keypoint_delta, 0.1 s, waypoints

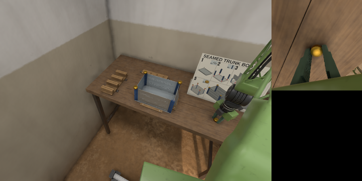R 504 705 407, 0 100 0, 34 0 -94, 27. Camera 706, 0 73 69, 100 0 0

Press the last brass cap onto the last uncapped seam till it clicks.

R497485501509499475491499525
